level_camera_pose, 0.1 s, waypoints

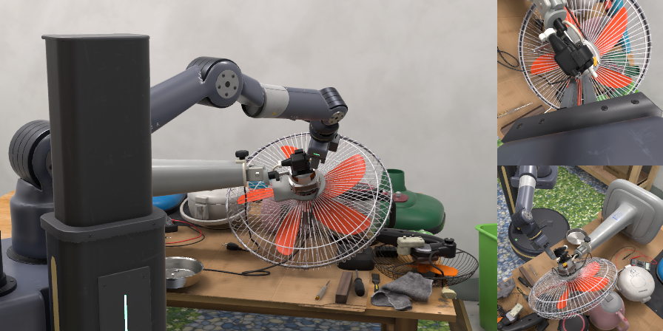R 175 390 1776, -6 73 68, 24 -65 72, 13. Camera 683, 0 22 98, 100 -1 0
R544597694494573568524435572013

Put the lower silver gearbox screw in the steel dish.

R543600696494573568524435572013
